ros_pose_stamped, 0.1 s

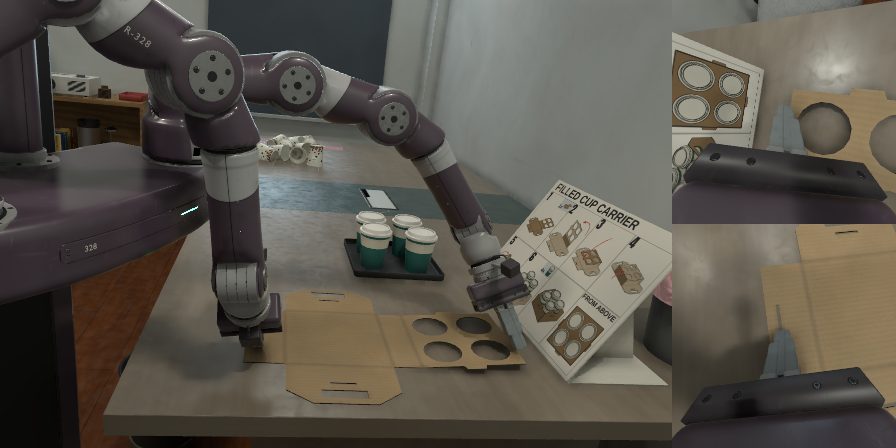R 189 218 20, -17 61 -77, 89 43 14, 0. L 608 418 34, 55 -25 -80, -81 -40 -43, 0. Base. Camera 549 -488 493, -31 90 -31, 93 35 10
right_pose: {position: {x: 0.1886, y: 0.2177, z: 0.0197}, orientation: {x: -0.479, y: -0.810, z: -0.232, w: 0.245}}
right_gripper: {position: 0.0000}
left_pose: {position: {x: 0.6083, y: 0.4179, z: 0.0341}, orientation: {x: -0.777, y: 0.543, z: -0.313, w: 0.057}}
left_gripper: {position: 0.0000}
base: {forward: 0.0000, left: 0.0000, turn_left: 0.000}

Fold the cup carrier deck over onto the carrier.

right_pose: {position: {x: 0.1885, y: 0.2176, z: 0.0131}, orientation: {x: -0.480, y: -0.812, z: -0.230, w: 0.240}}
left_pose: {position: {x: 0.6004, y: 0.4140, z: 0.0623}, orientation: {x: -0.779, y: 0.544, z: -0.308, w: 0.047}}
base: {forward: -0.0002, left: -0.0001, turn_left: 0.000}
